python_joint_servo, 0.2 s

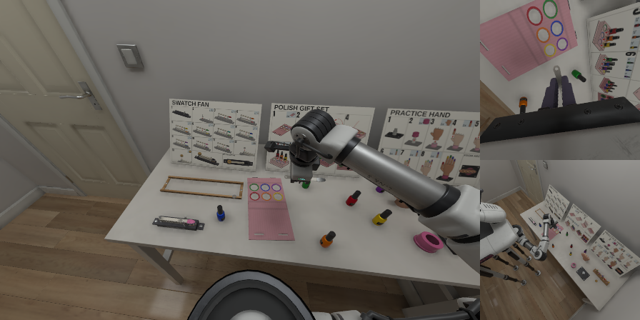R joints 85 102 -69 132 -84 89 -38, 623 -108 162, 32 -9 -94, 95 -1 32, 9. Torso joints 526. Base. Camera 253 13 545, 73 11 -67, 15 -99 0
arm.servo_j([1.478, 1.778, -1.198, 2.308, -1.473, 1.561, -0.669])
arm.gripper.move(0.009)
torso.move(0.526)
base.move(0.000, 0.000, 0.000)

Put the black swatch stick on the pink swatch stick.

arm.servo_j([1.357, 1.798, -1.210, 2.315, -1.490, 1.518, -0.541])
arm.gripper.move(0.000)
